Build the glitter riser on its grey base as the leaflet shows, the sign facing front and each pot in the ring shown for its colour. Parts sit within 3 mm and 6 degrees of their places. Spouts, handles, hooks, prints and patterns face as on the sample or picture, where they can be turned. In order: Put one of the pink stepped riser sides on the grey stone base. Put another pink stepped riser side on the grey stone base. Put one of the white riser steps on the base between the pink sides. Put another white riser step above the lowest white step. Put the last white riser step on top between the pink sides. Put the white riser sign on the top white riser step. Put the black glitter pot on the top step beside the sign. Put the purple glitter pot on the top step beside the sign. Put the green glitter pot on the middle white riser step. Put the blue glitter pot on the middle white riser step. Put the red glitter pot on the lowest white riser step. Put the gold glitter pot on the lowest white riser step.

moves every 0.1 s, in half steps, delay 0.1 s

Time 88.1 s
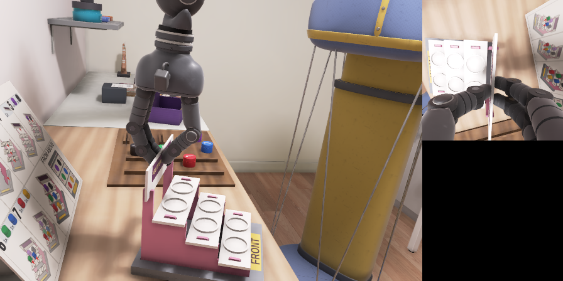C519 R484557386494600500401494512000t500489676i515509678m485509678e477416481

R504508501
hold
hold
hold
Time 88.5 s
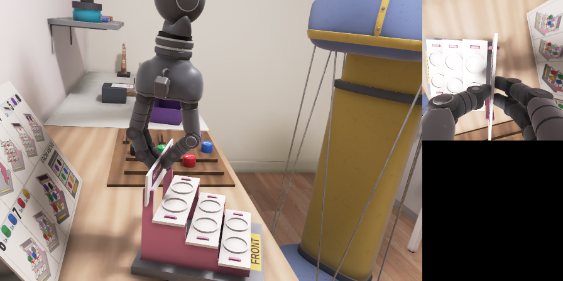C519 R484559386494600500401494512000t500489676i515509678m485509678e477417480

Rt500512494i500489495m500491496
Rt500499500i500499500m500499500
Rt500499500i500501500m500501500
Rt500498500i500503500m500503500
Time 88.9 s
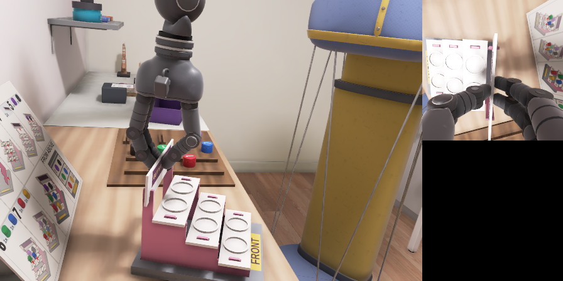C519 R484559386494600500401494512000t500487676i515509678m485510678e477417480

Rt500497500i500504500m500504500
Rt500494500i500509500m500508500
R502498501t500493500
Rt500496500i500505500
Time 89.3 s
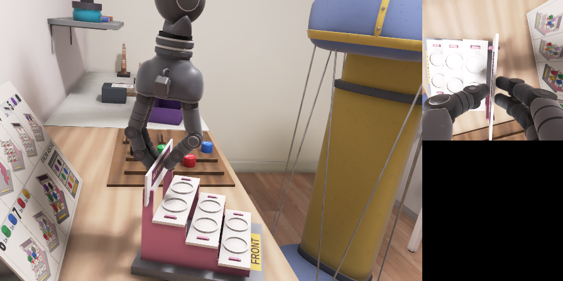C519 R484559386494600500401494512010t500482676i515515678m485515678e477417480

Rt500499500
hold
R503488500
R503474500
R503450503500504500500t500491500i500509500m500509500
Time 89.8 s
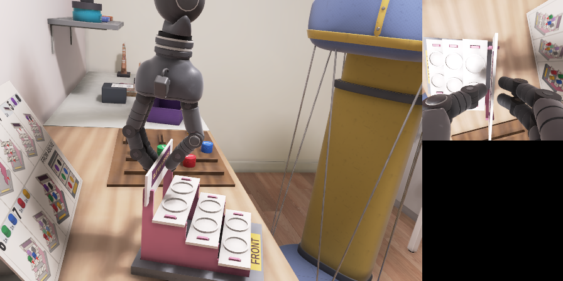C519 R484558386494600500401494512016t500480676i515518678m485519678e477417481

R501426508500508500500t500486500i500514500m500513500
R493424529499522502500
R486444562500544500500
R476478585500560500500m500503500
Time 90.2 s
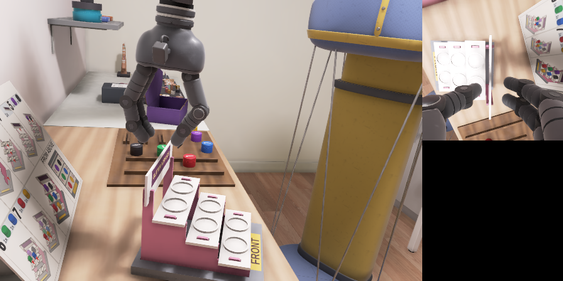C519 R483546389494600500402494520038t500469676i515529678m485529678e474409486

R472506593500566500500
R475524592500566500500
R476530591500566500500
R476528591502566501500
